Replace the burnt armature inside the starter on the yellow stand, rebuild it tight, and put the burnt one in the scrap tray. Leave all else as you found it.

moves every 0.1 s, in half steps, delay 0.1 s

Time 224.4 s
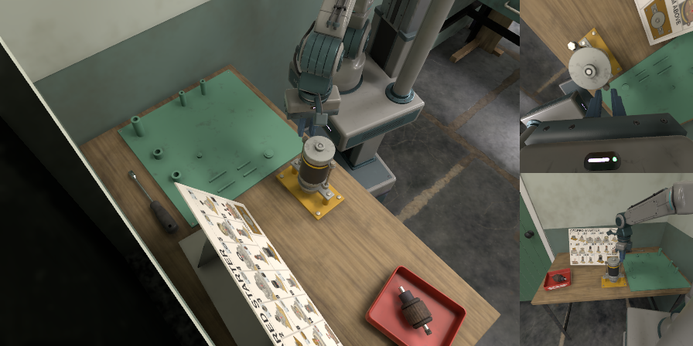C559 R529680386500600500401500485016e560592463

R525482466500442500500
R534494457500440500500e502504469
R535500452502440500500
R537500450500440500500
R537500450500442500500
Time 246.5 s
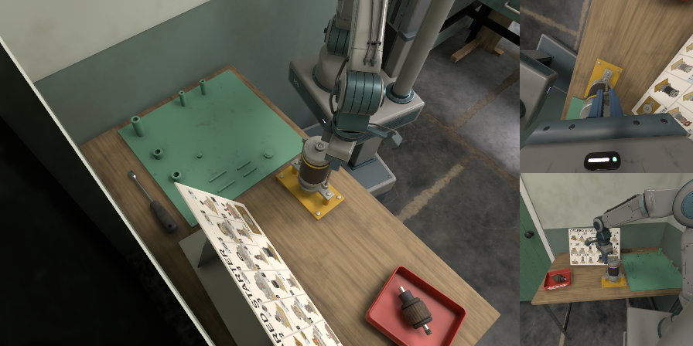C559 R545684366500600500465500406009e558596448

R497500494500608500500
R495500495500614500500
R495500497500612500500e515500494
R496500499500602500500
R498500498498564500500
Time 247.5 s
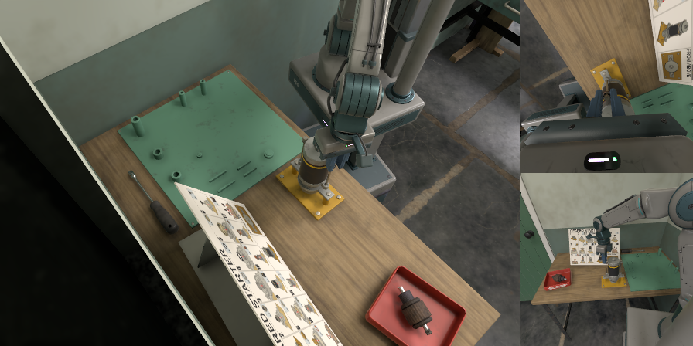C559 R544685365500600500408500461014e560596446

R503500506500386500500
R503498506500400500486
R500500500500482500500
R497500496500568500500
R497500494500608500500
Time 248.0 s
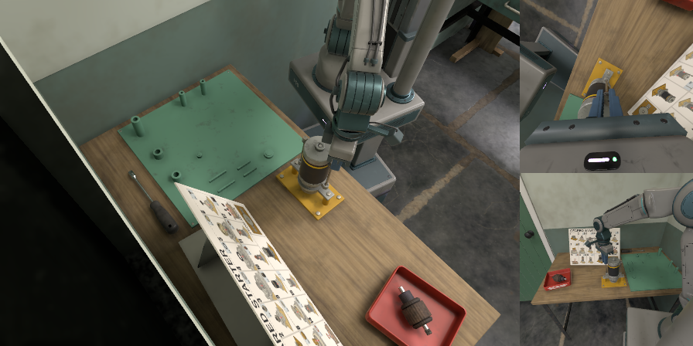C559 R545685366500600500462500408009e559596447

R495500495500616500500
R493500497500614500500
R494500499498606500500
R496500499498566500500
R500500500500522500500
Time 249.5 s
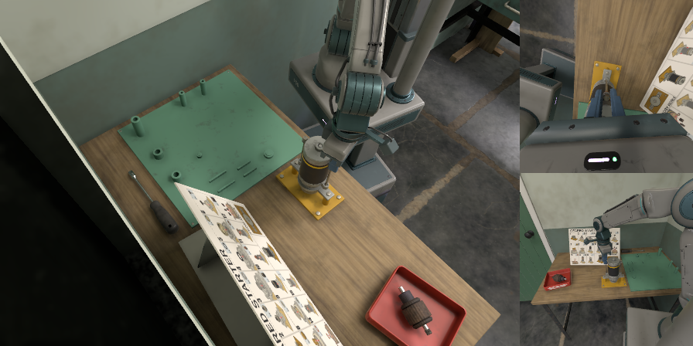C559 R544685365500600500450500413014e559596447

R497500496500568500500
R497500494500608500500
R495500495500614500500
R495500497500612500500
R496500499498602500500
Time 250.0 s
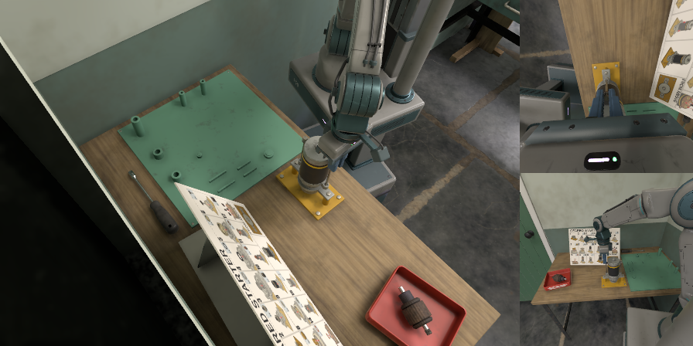C559 R544685365500600500415500447009e559596446

R496500499498564500500
R500500500500518500510
R502500502500460500506
R504500501500410500500
R505498503500388500500
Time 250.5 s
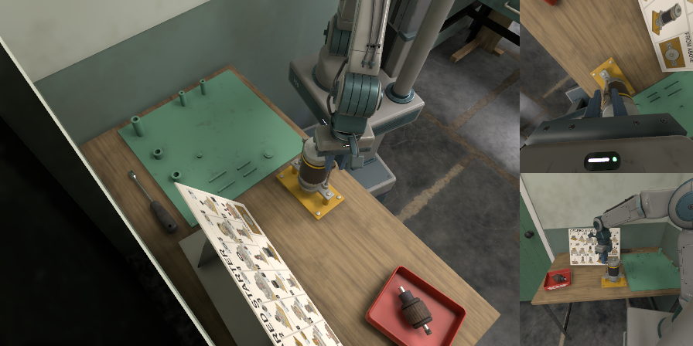C559 R543685364500600500402500480017e560596446

R505500503500386500500
R505500505500386500500
R503500506500402500485
R500500502500482500500
R497500496500568500500
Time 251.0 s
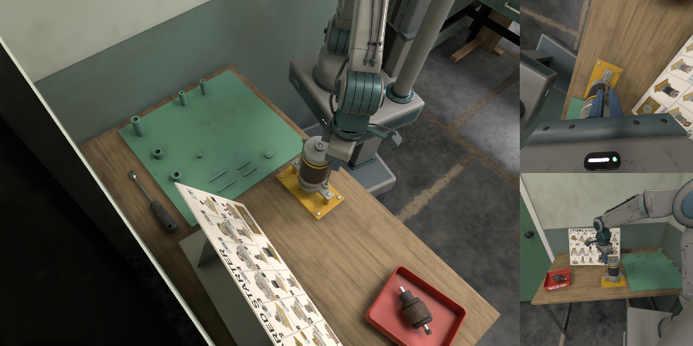C559 R545685366500600500466500406009e558596448

R495500495500608500500
R495500495500614500500
R495500497500612500500
R496500499500602500500
R496500501500564500500
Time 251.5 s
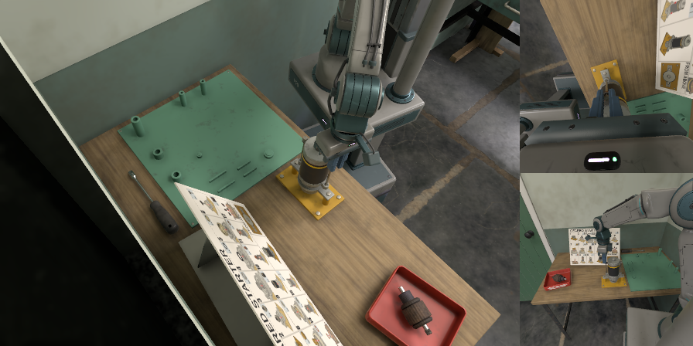C559 R543685365500600500406500466009e560596446

R500500500500518500510
R502500502500460500506
R504500501500410500500
R507500503500388500500
R505498505500386500495
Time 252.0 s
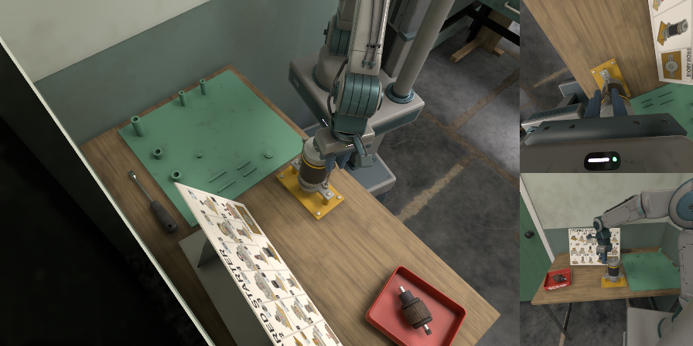C559 R544685365500600500408500461019e560596446

R503498506500386500500
R503500506500402500486
R502500502500482500500
R499500496500568500500
R497500494500608500500
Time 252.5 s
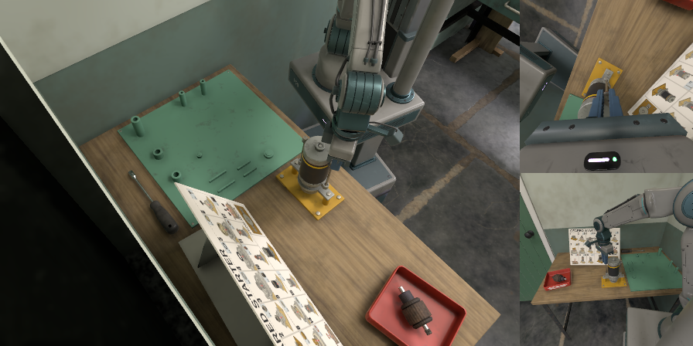C559 R544685366500600500462500408009e558596448

R495500495500614500500
R495500497500612500500
R495500497498602500500
R498500498498564500500
R500500500500518500510
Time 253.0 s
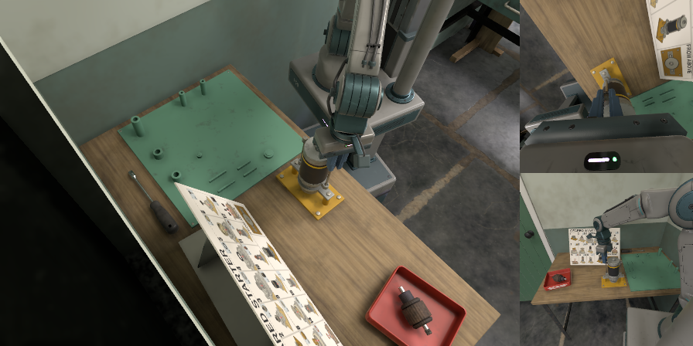C559 R543685365500600500401500484009e560596446

R504500499500460500505
R506500501500410500500
R505500505500388500500
R503500506500386500500
R503500506500386500500
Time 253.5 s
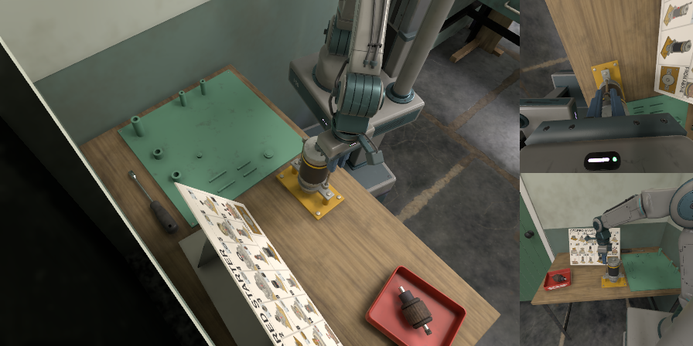C559 R544685365500600500419500442014e559596447

R503500504500402500486
R500500500500482500500
R497500496500568500500
R495500495500608498500
R495500495500614498500
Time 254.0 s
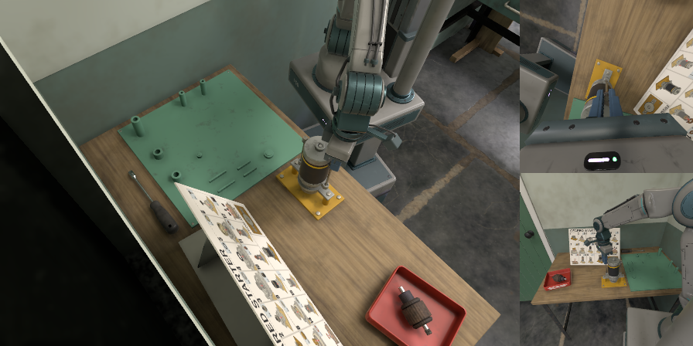C559 R544685365500600500445500416009e558596447

R493500497500612500500
R494500499500602502500
R496500501500564500500
R500500500500518500510
R504500501500460500505
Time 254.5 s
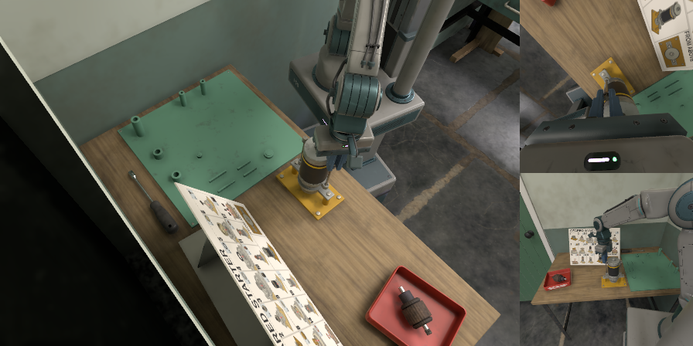C559 R543685364500600500400500492009e560596446

R507500503500410500500
R505498503500388500500
R505498503500386500500
R503500506500386500500
R503500506500402500486
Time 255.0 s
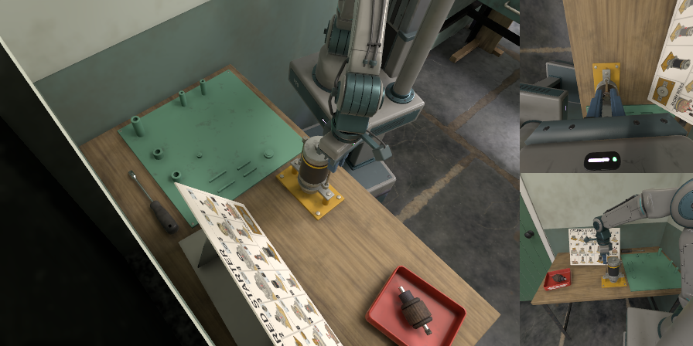C559 R544685365500600500433500426014e558596447

R500500502500482500500
R497500496500568500500
R495500495500608500500
R495500495498616500500
R493500497500614500500
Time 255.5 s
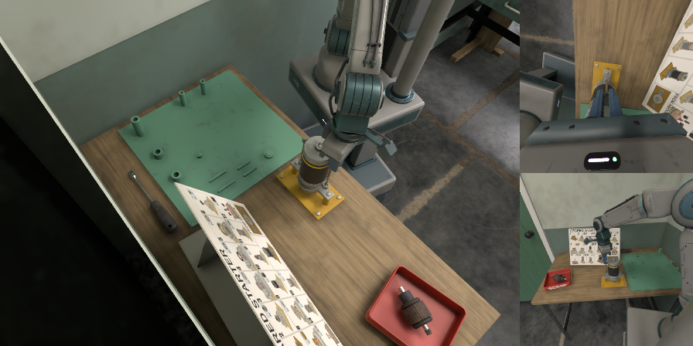C559 R544685365500600500428500430009e559596447

R494500499500604500500
R496500501500566500500
hold
hold
R500500500500500500500
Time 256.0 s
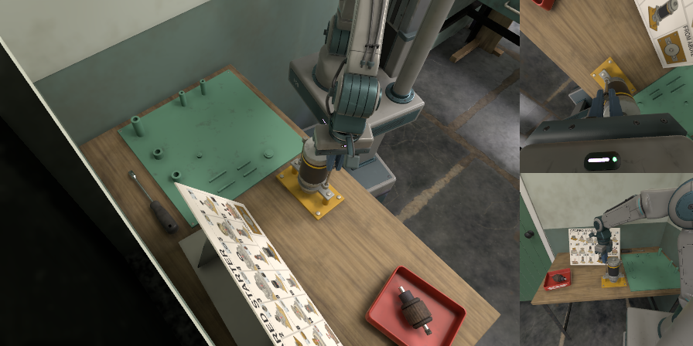C559 R543685364500600500400500495009e560596446

R502500500500492500510
R504500501500452500505
R507500503500410500500
R505498503500390500500
R505498503500386500500
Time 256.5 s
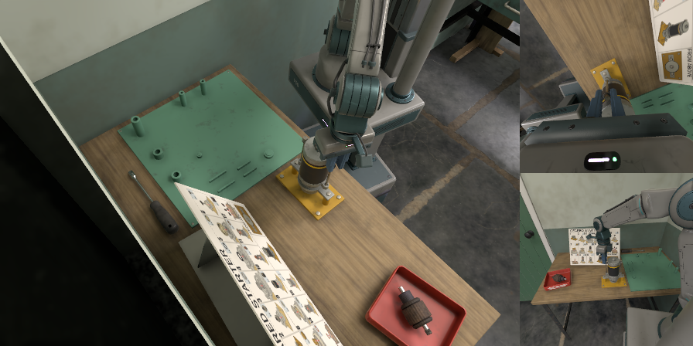C559 R544685365500600500408500461014e559596446

R503500506500384500500
R503500506500400500486
R500500502500482500500
R497500496500570500500
R497500494500608500500
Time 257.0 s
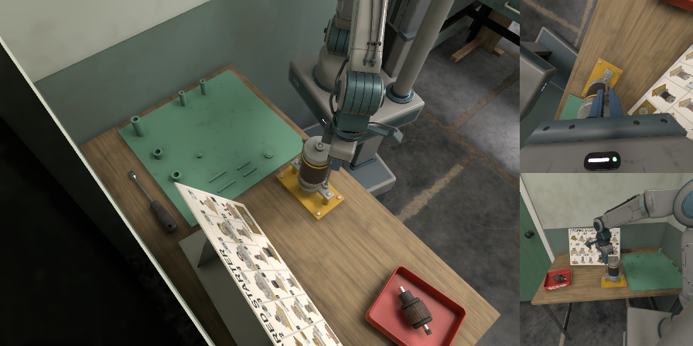C559 R545685366500600500462500408009e558596448

R495500495500614500500
R495500497500612500500
R496500499500602500500
R496500499498564500500
R500500500498518500510
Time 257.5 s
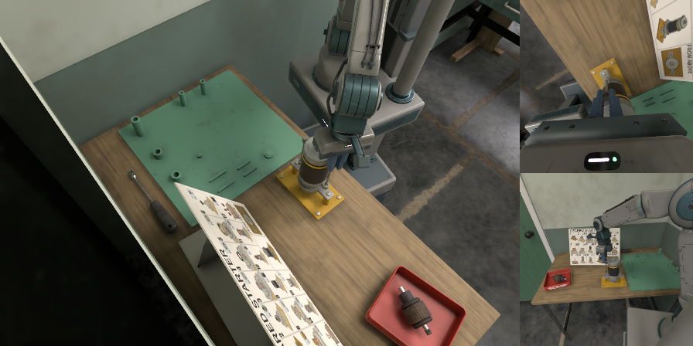C559 R543685365500600500401500484009e560596446

R502500502500460500505
R504500501500410500500
R505498503500388500500
R505498505500386500500
R505500505500386500500
